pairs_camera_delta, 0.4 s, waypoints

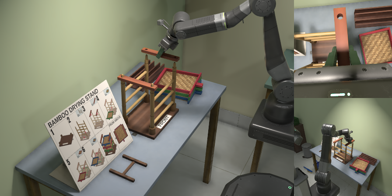R 67 -218 1920, -41 59 70, 50 -50 71, 27. Base. Camera 1253, -1 -82 -57

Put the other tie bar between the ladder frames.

position x=+2 y=+13 z=+7 rotation rx=+0.0 ry=+0.3 rz=-0.5 grip=-27 | base forward=+0 left=+0 turn_left=+0.0
